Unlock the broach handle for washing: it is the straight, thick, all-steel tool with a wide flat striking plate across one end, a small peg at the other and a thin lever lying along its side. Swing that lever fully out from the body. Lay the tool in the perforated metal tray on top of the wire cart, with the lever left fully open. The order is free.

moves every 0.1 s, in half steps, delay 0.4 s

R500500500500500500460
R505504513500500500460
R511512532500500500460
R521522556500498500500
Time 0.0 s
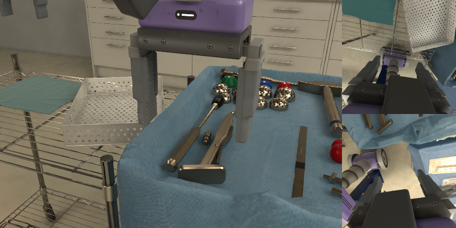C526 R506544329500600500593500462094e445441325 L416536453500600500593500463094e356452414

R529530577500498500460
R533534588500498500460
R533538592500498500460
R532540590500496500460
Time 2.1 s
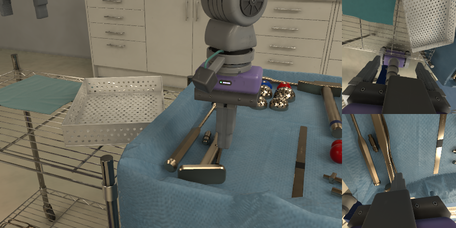C526 R522576374500600500594500466000e476465347 L416536453500600500593500463094e356452414

R503530501
R508528499
R516528498
R522526495
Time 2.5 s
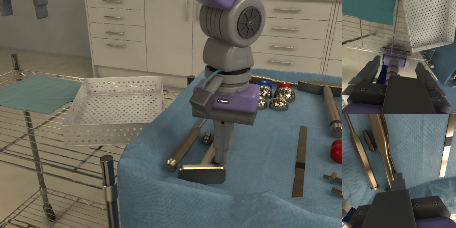C526 R521583373500600500594501466000e478468348 L416536453500600500593500463094e356452414

R522526495
R516524498
R514520498
R515516500
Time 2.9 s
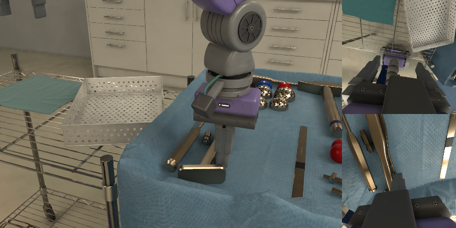C526 R522584372500600500594500467000e480470348 L415536453501600500593499463094e356452414

R517512500
R515508500
R513504501
R508494503
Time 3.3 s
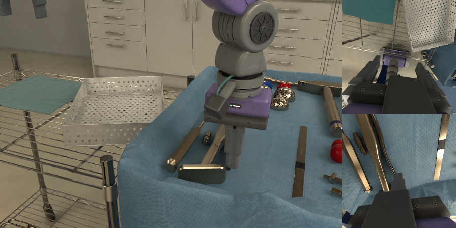C526 R526584371500600500594500467000e481472348 L415536453501600500593500463094e356452414

R498488505
R474484515
R450486520
R461490516
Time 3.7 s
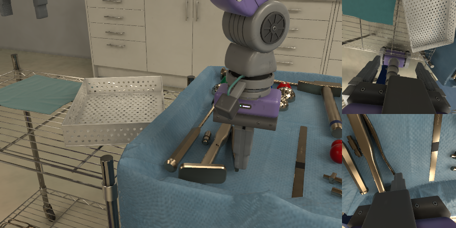C526 R530584371500600500594500466000e481473348 L415536453500600500593500463094e356452414

R485496506
hold
hold
R503510501
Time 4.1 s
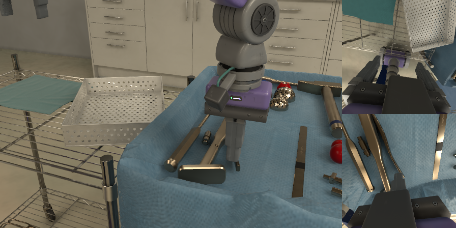C526 R524582374500600500594500466000e479469348 L416536453500600500593500463094e356452414

R501522502
R503528501
R506526498
R519516494
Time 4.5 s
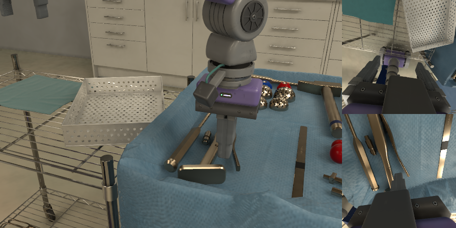C526 R522581374500600500594500466000e478468349 L416536453500600500593500463094e356452414

R535506495
R546500496
R546500501
R547500505
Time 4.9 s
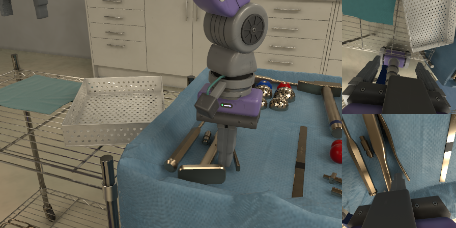C526 R523586374500600500594500466000e480471350 L416536453500600500593500463094e356452414

R544500508
R538500508
R529500508
R517500504
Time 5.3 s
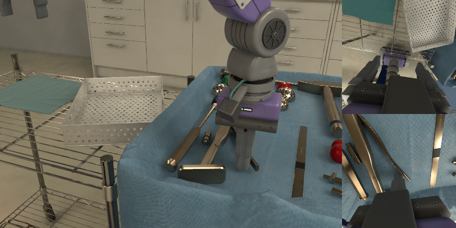C526 R531587374500600500594500466000e483476350 L416536453500600500593500463094e356452414

R507498501
R498488501
R490476497
R478468494
